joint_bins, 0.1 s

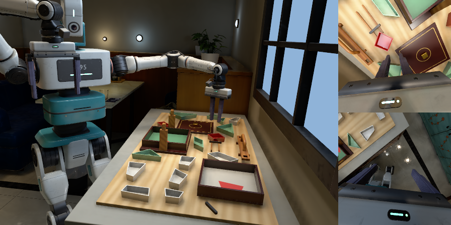R joints 156 30 -136 101 -38 83 -136, 401 -183 323, 0 0 -100, 0 -100 0, 128. L joints 116 74 -123 68 -80 85 -85, 436 598 109, -1 -1 -100, -97 -24 1, 32. Torso joints 353. Base. Camera 1326 -443 519, -75 61 -27, 62 78 4

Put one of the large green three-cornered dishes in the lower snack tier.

128 128 128 128 128 128 128 255 119 125 129 107 134 124 131 64 128 128 128 128
